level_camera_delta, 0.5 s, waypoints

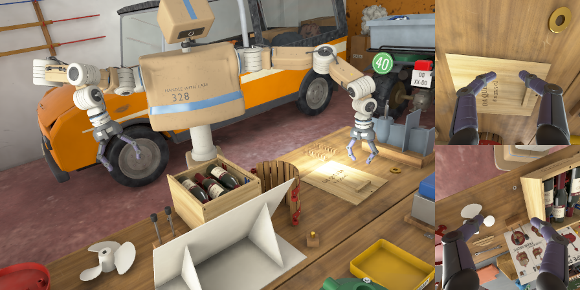R -380 439 915, 21 98 -2, 96 -21 17, 86, tips 0 -52 146, 0 51 146. L 506 661 1119, 0 100 0, 70 -1 -71, 41, tips 0 29 146, 0 -28 147. Base. Camera 730, -6 42 91, 99 14 0

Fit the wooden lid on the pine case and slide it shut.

R499500500500500500501t500499499i500500500 L500500500500500500501t500500500i500500500 B519502415
